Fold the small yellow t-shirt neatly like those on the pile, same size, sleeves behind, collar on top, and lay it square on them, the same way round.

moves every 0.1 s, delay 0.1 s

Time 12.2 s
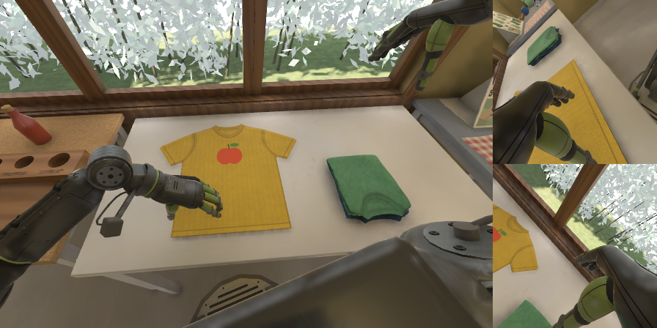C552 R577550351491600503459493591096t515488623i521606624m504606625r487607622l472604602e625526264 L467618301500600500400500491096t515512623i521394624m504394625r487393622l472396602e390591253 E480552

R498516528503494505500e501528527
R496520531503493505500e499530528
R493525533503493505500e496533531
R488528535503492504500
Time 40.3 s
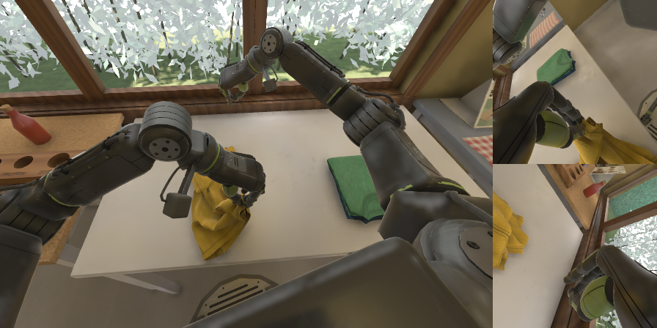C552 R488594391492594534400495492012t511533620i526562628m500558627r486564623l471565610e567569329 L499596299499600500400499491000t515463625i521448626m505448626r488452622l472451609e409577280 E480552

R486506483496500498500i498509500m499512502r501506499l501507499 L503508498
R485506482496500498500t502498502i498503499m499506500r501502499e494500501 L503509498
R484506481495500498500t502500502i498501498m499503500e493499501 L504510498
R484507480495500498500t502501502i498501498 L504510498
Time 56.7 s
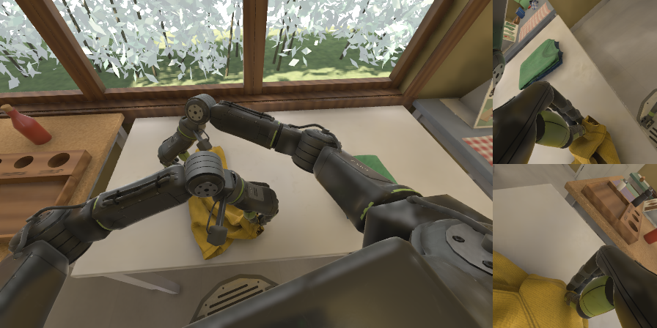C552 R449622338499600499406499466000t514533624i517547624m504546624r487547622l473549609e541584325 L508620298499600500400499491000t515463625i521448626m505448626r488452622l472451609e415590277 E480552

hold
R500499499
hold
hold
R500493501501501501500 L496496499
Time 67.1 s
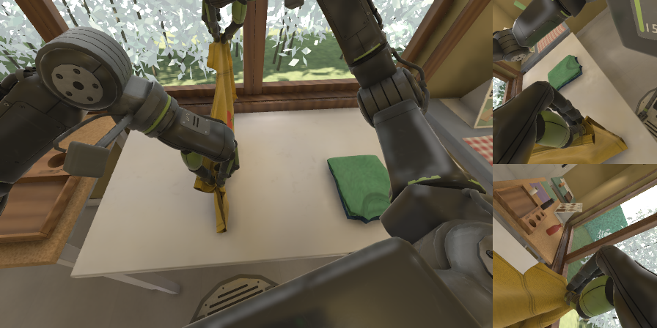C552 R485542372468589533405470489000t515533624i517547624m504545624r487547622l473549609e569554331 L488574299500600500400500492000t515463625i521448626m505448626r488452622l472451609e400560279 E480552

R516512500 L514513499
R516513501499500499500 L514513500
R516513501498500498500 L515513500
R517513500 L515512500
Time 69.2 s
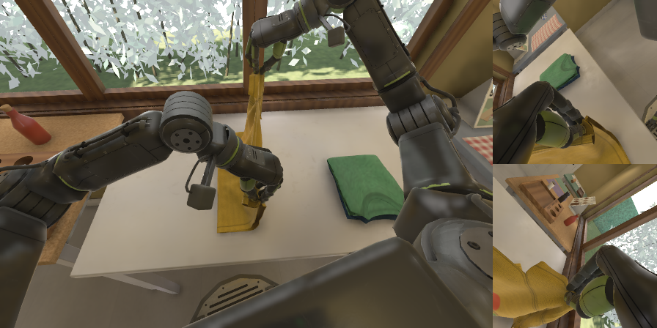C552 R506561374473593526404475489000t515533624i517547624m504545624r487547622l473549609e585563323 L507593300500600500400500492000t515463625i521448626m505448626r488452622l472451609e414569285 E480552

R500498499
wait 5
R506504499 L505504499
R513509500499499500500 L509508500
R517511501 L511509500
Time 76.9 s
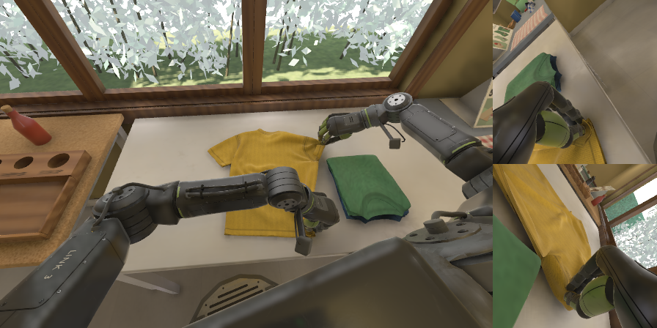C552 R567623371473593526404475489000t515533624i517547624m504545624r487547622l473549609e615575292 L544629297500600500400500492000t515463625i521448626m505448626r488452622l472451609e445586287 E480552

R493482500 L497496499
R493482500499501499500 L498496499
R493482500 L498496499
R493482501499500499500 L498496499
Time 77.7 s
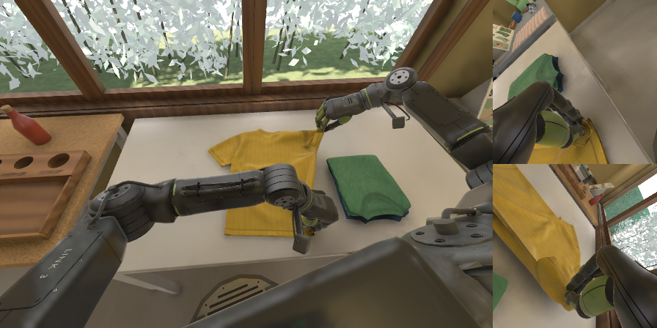C552 R561608372477595523403479491000t515533624i517547624m504545624r487547622l473549609e615570294 L543627297500600500400500492000t515463625i521448626m505448626r488452622l472451609e444585288 E480552

R487485499500501497500 L496494499500501500500
R485485499500501498500 L495493498
R485485499499501498500 L494493498500502500500
R486485499499500497500 L495494499
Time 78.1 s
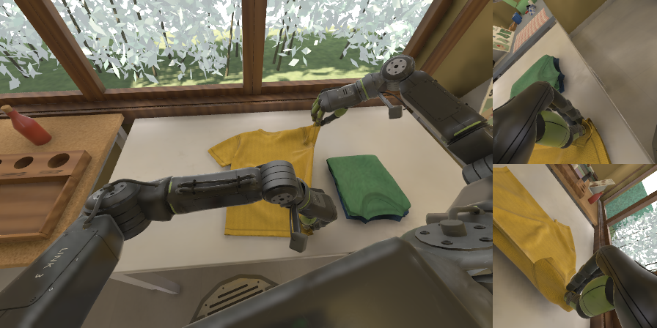C552 R556602372481596522402482493000t515533624i517547624m504545624r487547622l473549609e614570297 L541624296500600500400500493000t515463625i521448626m505448626r488452622l472451609e442584288 E480552

R486485500500500497500 L495494499500501500500
R486486499500501498500 L495493499500502500500
R486485499499501498500 L495493499
R486485499499500497500 L495493498500501500500
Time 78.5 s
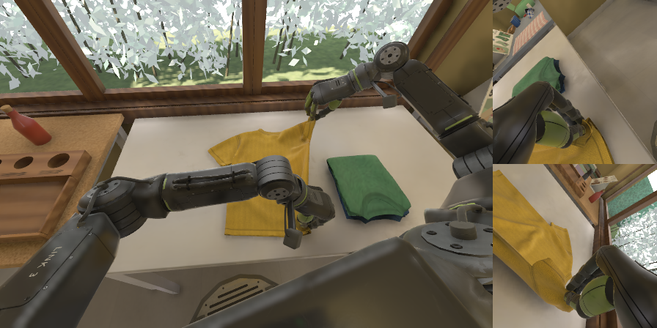C552 R550596372485597521401486494000t515533624i517547624m504545624r487547622l473549609e611570300 L539622297500600500400500496000t515463625i521448626m505448626r488452622l472451609e441583288 E480552

R485485499500500497500 L495494498500502500500
R485485499500501498500 L495494499
R487486499500501498500 L496494499500501500500
R492491499 L497495499500501500500
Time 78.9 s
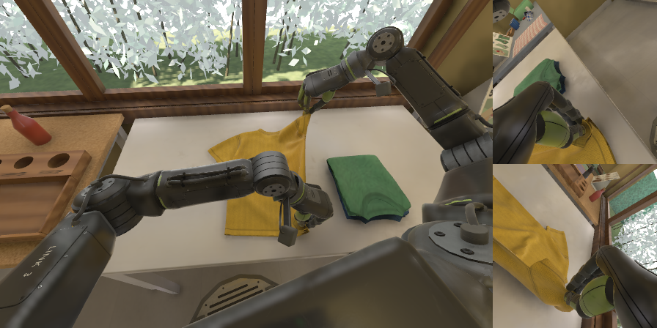C552 R544590372489597521401490495000t515533624i517547624m504545624r487547622l473549609e608570304 L537620297500600500400500498000t515463625i521448626m505448626r488452622l472451609e439581289 E480552

hold
R500499499500500500500
hold
hold
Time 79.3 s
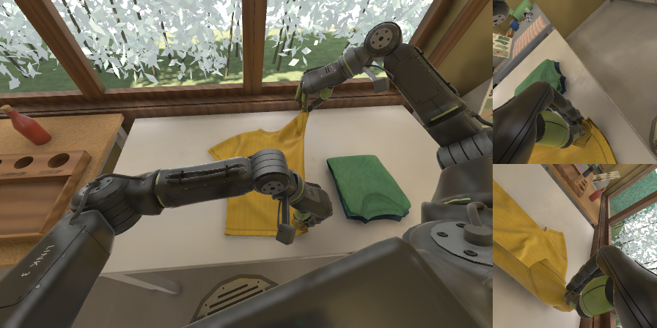C552 R543589372490597521401491495000t515533624i517547624m504545624r487547622l473549609e606569306 L537619297500600500400500499000t515463625i521448626m505448626r488452622l472451609e439581289 E480552

hold
R498498498
R494498498500498499500 L499498498
R489498499499496497500 L498497498
R485498500499494496500 L496497499
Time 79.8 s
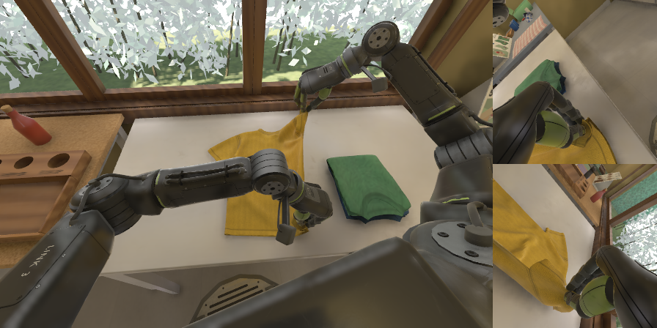C552 R542589372490597520401492493000t515533624i517547624m504545624r487547622l473549609e605570307 L537619296500600500400500499000t515463625i521448626m505448626r488452622l472451609e438581289 E480552

R483497499499493495500 L495496500
R481497499499492495500 L496495500
R479497499499491494500 L496495499
R478497499499491494500 L495495499e496492503
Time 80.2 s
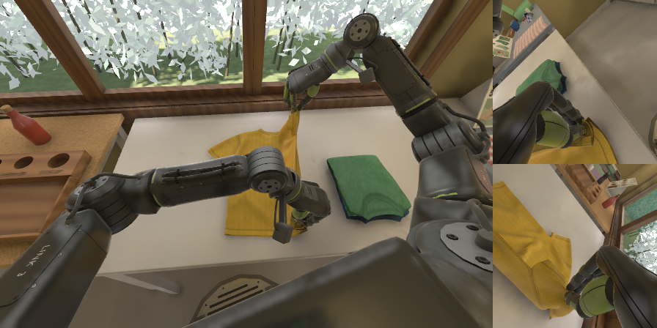C552 R534589372496598518402499482000t515533624i517547624m504545624r487547622l473549609e598570313 L535617297500600500400500499000t515463625i521448626m505448626r488452622l472451609e437580289 E480552

R476497499499491494500e478494517 L495495499e495488504
R476498499499491494500 L495494498e496487504
R477497499500491494500 L495494498e497489503
R477497499499491494500 L495495499
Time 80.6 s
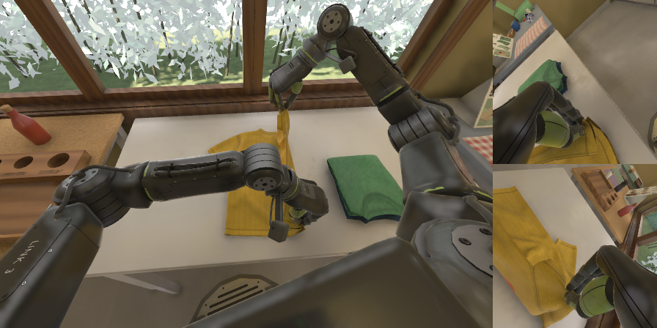C552 R525588372503599516405508468000t515533624i517547624m504545624r487547622l473549609e588568321 L533615296500600500400500499000t515463625i521448626m505448626r488452622l472451609e435576290 E480552

R478497499499491494500 L495495499
R480498499499492494500 L496495499
R482498498499493495500 L497496499
R485497498500494496500 L497496499
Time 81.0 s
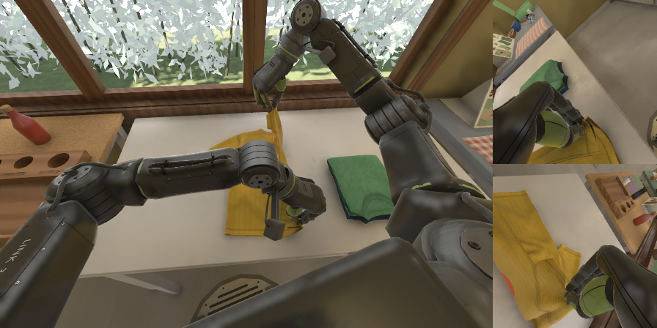C552 R516587372510598515411515456000t515533624i517547624m504545624r487547622l473549609e577566327 L532613297500600500400500499000t515463625i521448626m505448626r488452622l472451609e433574290 E480552

R488497499500495497500 L497497498
R493498499500497498500 L498498498
hold
hold
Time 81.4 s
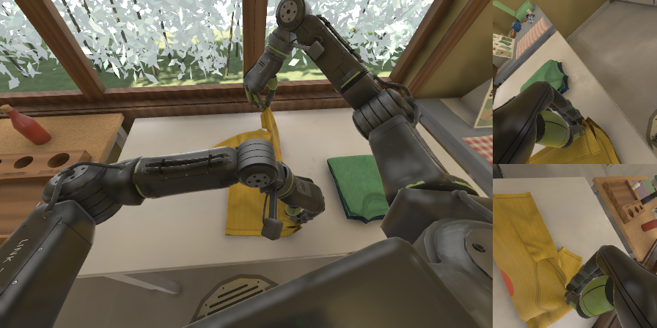C552 R512587372513598515415519451000t515533624i517547624m504545624r487547622l473549609e570564329 L531613296500600500400500499000t515463625i521448626m505448626r488452622l472451609e433574290 E480552

L500499499
hold
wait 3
R507501499500500501500 L503503499
R514503499 L507506499
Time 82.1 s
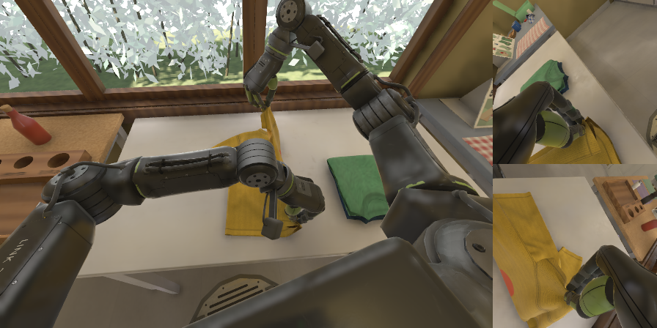C552 R512587372513598515415519451000t515533624i517547624m504545624r487547622l473549609e570564329 L531613297500600500400500499000t515463625i521448626m505448626r488452622l472451609e433574290 E480552

R517503499500500502500 L509508498
R517503499 L509508498
R516503500500500501500 L508507499
R516503500500500501500 L507507499
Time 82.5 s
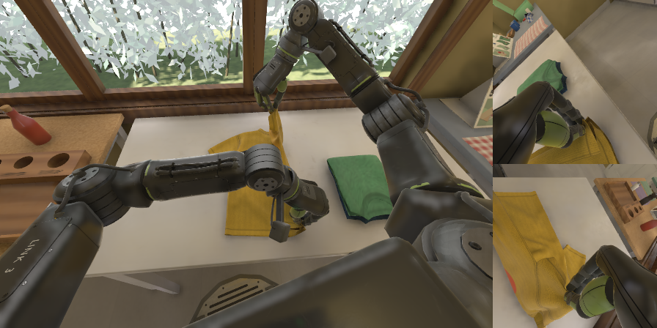C552 R519589372510598515414516451000t515533624i517547624m504545624r487547622l473549609e576565327 L535616297500600500400500499000t515463625i521448626m505448626r488452622l472451609e436575290 E480552

R516503499500500501500 L507508499
R516503499500500501500 L508508499
R517503499500500501500 L509507499
R517503499500500501500 L508507499
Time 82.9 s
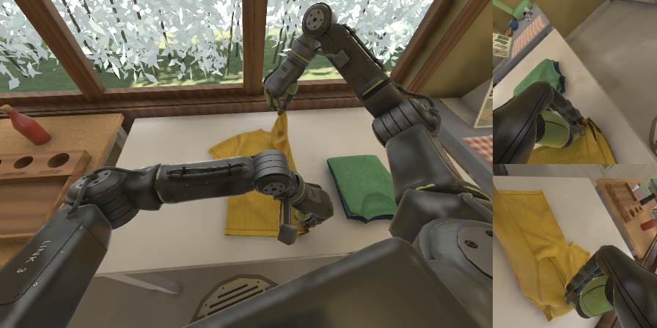C552 R526591373508598515414515451000t515533624i517547624m504545624r487547622l473549609e581567325 L538620297500600500400500499000t515463625i521448626m505448626r488452622l472451609e439577290 E480552

R514505500500500502500 L506506498
R511507500500501502500 L505505499
R511507500500501502500 L504505499
R511507499500501503500 L504505499
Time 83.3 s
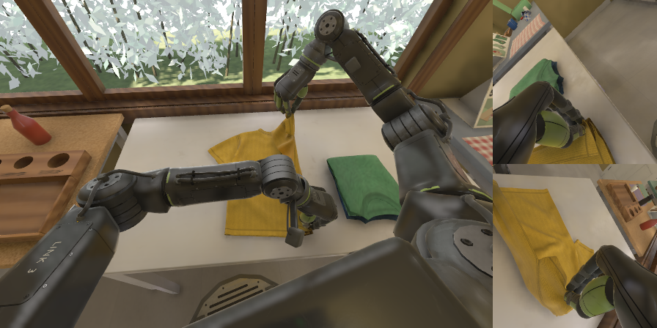C552 R533594373506599515413512452000t515533624i517547624m504545624r487547622l473549609e586568322 L541623297500600500400500499000t515463625i521448626m505448626r488452622l472451609e442579290 E480552

R511508499500502503500 L504504499
R511507500500502502500 L505504499
R511507500500501502500 L505505498
R511507500500501502500 L504505498
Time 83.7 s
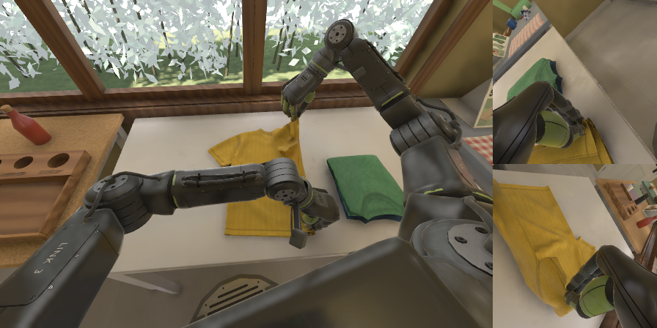C552 R538598373502599515412509454000t515533624i517547624m504545624r487547622l473549609e590570319 L543626297500600500400500499000t515463625i521448626m505448626r488452622l472451609e444580290 E480552

R511507499500501502500 L504505499
R510506499500501502500 L504504499e506507497
R506504499 L502502499
hold
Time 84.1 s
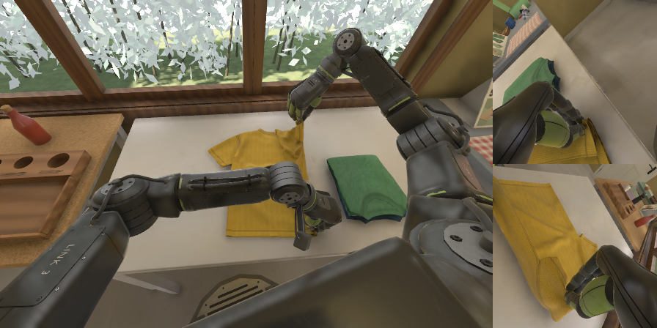C552 R543601374499599514411506455000t515533624i517547624m504545624r487547622l473549609e593571317 L545628297500600500400500499000t515463625i521448626m505448626r488452622l472451609e446582289 E480552

hold
R499498499
hold
hold
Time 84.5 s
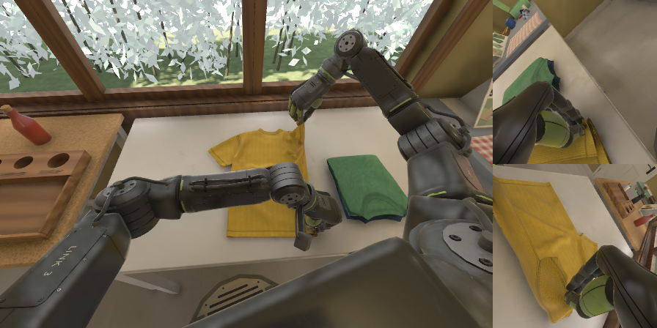C552 R543602374499599514411506455000t515533624i517547624m504545624r487547622l473549609e593571317 L546629297500600500400500499000t515463625i521448626m505448626r488452622l472451609e447583288 E480552

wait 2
R493502498500502501500 L500499499
R487506498499503501500 L500500499
R485507498499503500500
R486506499499504500500 L500500499
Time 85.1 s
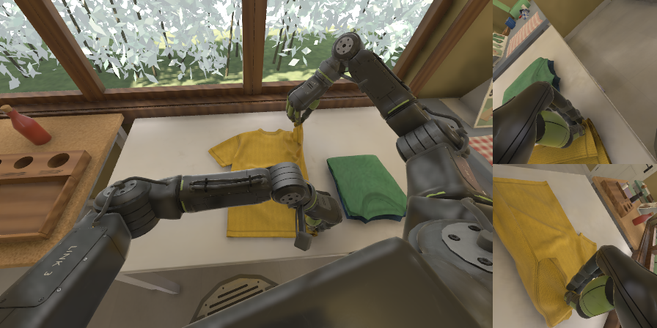C552 R540603374498599513410504457000t515533624i517547624m504545624r487547622l473549609e592573317 L546629297500600500400500499000t515463625i521448626m505448626r488452622l472451609e447583288 E480552

R486506498499504500500 L501500499
R485507498499503500500
R485507498499503500500
R486507498499504500500 L500500499
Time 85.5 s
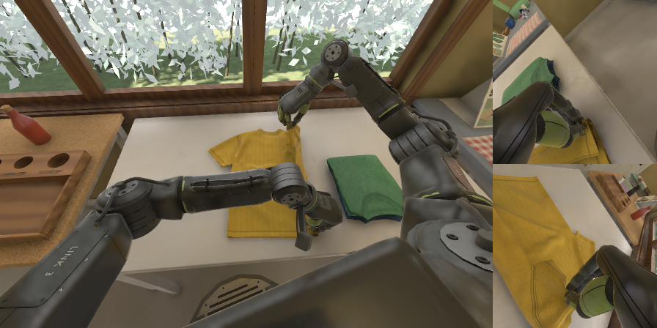C552 R534607373499599512408504462000t515533624i517547624m504545624r487547622l473549609e590575317 L546629297500600500400500499000t515463625i521448626m505448626r488452622l472451609e447583288 E480552

R488508498500503500500
R490508498500503500500e498502501
R491509498500503499500
R491509499500503499500
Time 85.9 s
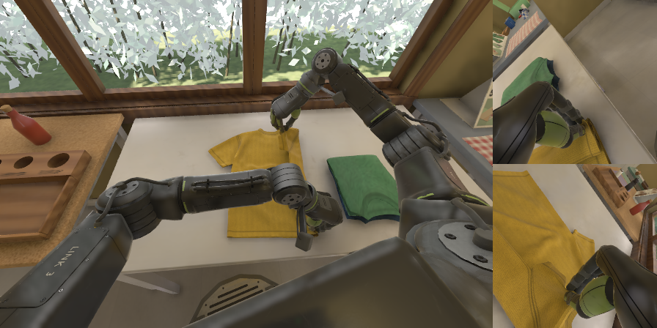C552 R529611373500599510406503466000t515533624i517547624m504545624r487547622l473549609e588577318 L546630297500600500400500499000t515463625i521448626m505448626r488452622l472451609e448583288 E480552

R490509499499503499500 L500499499
R490509499499503499500
R491510498500503499500
R491510498500503499500
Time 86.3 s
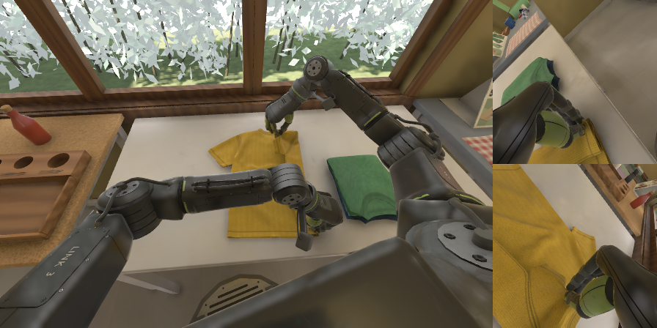C552 R525616373502600509404504471000t515533624i517547624m504545624r487547622l473549609e586579318 L547630297500600500400500499000t515463625i521448626m505448626r488452622l472451609e448583288 E480552

R491509498500503499500
R490509499500503499500 L500499499
R490509499500503499500 L500500499
R491509498500503499500
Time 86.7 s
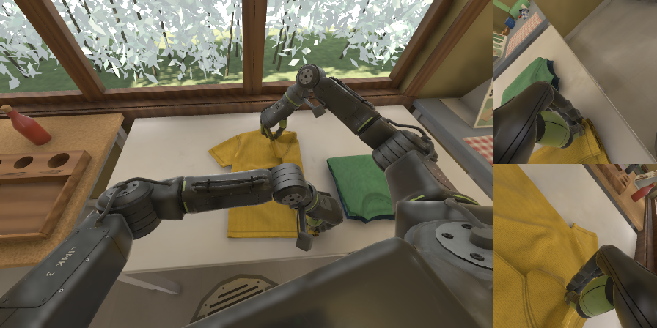C552 R521620373504600509403506475000t515533624i517547624m504545624r487547622l473549609e584581318 L547630297500600500400500499000t515463625i521448626m505448626r488452622l472451609e448583288 E480552

R495505498
hold
hold
hold
hold
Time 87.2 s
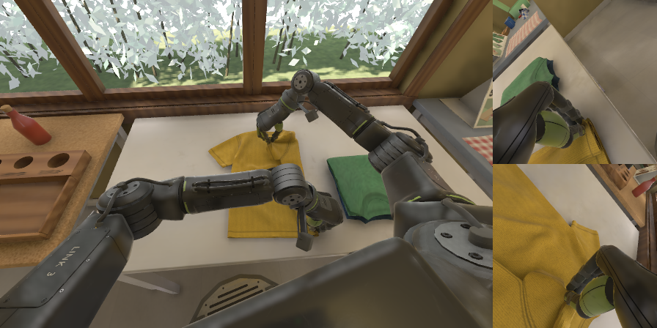C552 R519623373505600508403506478000t515533624i517547624m504545624r487547622l473549609e583582318 L547630297500600500400500499000t515463625i521448626m505448626r488452622l472451609e448583288 E480552

hold
R499500500 L500498499
R498502500t502513496i502494498m500502500r500505500l499504500 Lt503472487i499515493m500505496r499496500l499496501
R498503500t501502499i503508501m500512501r500510500l498512501 L500498499t501492496i500499499m499494499r499486501l499490501
R499503500t500494501i502517502m500516501r499518500l499518500 L500498499t500508499i499488500m499489499r500483500l500484500
R499502499t500492501i502520500m500518501r500513500l500514500 L501498499t499512500i499484500m500487500r501488500l501484499
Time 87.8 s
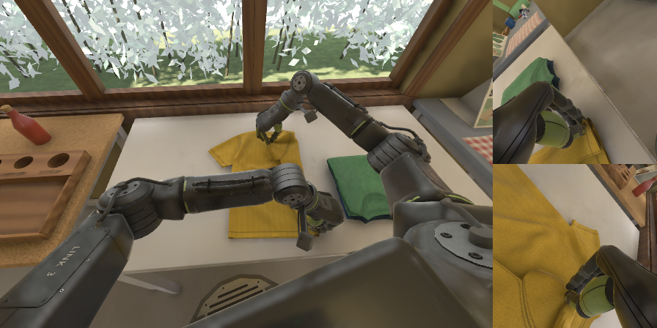C552 R519624373505600508403506478000t515534623i519548625m504549624r487551622l472553610e583583318 L547630297500600500400500499001t516462624i523448626m504446625r487448622l471447610e448583288 E480552

R499500499t500492501i501516500m500512501r501508499l501507499 L501498499t500515501i499484499m500488500r501492499l501490499
R499498499500500500500i501507500r501506500l501505499 L500498499t500507500i500493499m500494500r500495500l501494500
Ri500501500 L500498499t500502500m500499500
Rm500501500l500503500 L500498499t500499500
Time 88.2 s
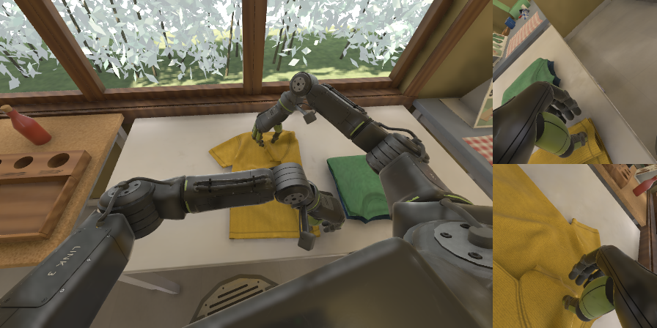C552 R518625373505600508403506478025t515527624i521568625m504566625r488565621l472567609e582583318 L547629297500600500400500499028t515475624i521431625m504432625r488434622l472432609e449583288 E480552

R500499499 L500498500
hold
hold
hold
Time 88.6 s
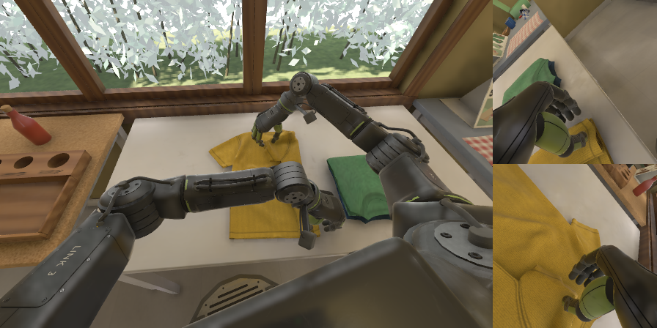C552 R518625373504600508403506478026t515526624i521567625m504567625r488568622l472570609e582583318 L548629297500600500400500499027t515474624i521432625m504433625r487432622l473430610e449583288 E480552

R499493499t500498500i500503500m500503500r500503500l500502500 L499494498t500503500i500498500m500497500r500497500l500497500
R498487499 L499489498
R498485499m500502500 L499488499
R499486498 L499488499
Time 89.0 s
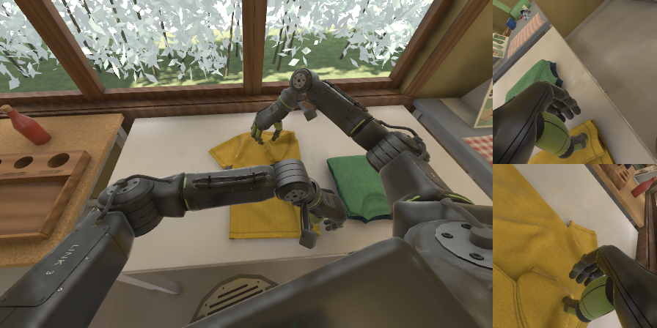C552 R518623373504600508403506478029t515525624i521569625m504569625r488570622l472571609e582582319 L547627297500600500400500499030t515476624i521431625m504431625r487430622l473428610e449582289 E480552

R499486499 L499488498
R498486499 L498488498
R497486498 L498488499
R496487498 L497489499
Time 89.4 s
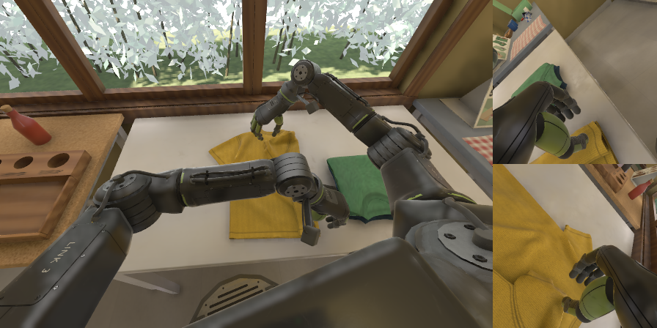C552 R518617373505600508403506478031t515524624i521570625m504570625r488571622l472572609e582580319 L547621297500600500400500499032t515477624i521430625m504430625r487429622l473427610e448580290 E480552

R489492498499499500500 L487492499
R480497497499497501500 L475496500
R475499496499497501500 L469498500
R475499496499497500500 L470498500
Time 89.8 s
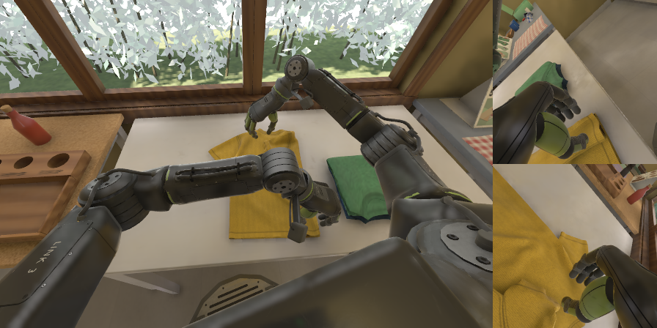C552 R511614372503600507403505475031t515524624i521570625m504570625r488571622l472572609e579579321 L540619297500600500400500499032t515477624i521430625m504430625r487429622l473427610e443579290 E480552

R476500496499497500500 L471497500
R476500496499496501500 L471497499
R476499496499496501500 L471498499
R475499496499497501500e481498506 L471498500
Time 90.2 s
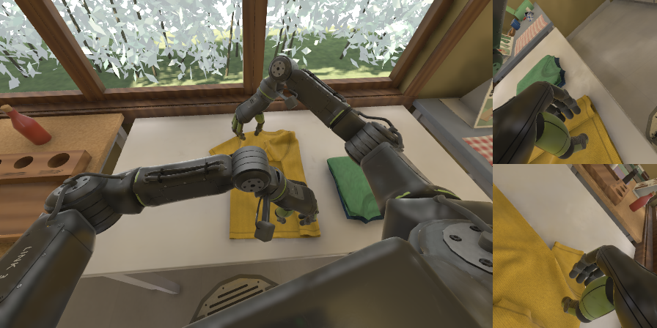C552 R501614371502600505405504470031t515524624i521570625m504570625r488571622l472572609e571580324 L527618297500600500400500499032t515477624i521430625m504430625r487429622l473427610e431579288 E480552

R475500496499497501500e482496506 L471498500
R476500496499497500500e480497505 L471498499
R476499496499497500500 L471498499
R476499496499496501500 L470498500
